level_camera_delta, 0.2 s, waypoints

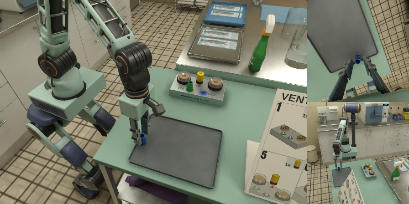R -55 540 417, 0 100 -1, -49 -1 -87, 37. Base. Camera 1452, -2 69 72, 100 3 0

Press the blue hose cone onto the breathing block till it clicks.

R500511500500500499500 B500499500
